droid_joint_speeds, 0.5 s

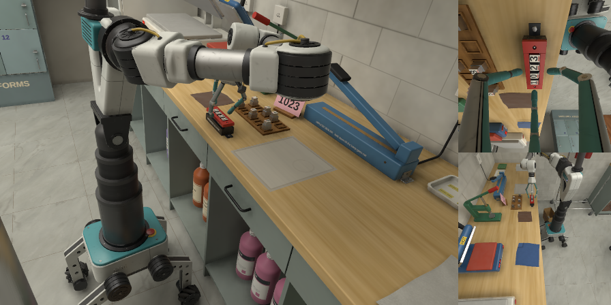R joints 113 62 -108 132 -79 62 101, 359 -83 925, 3 37 -93, -83 53 18, 60, tips 0 -38 200, 33 19 200, -30 17 199. Torso joints 290. Base. Camera -201 -949 1424, 49 68 -55, 84 -54 8

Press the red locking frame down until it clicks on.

[-0.05, 0.02, -0.01, 0.01, -0.05, -0.06, -0.02, 0.68, 0.000, 0.007, 0.000, -0.009, -0.004, 0.000, 0.000, 0.000, 0.000, 0.000, 0.000, 0.000, 0.000]
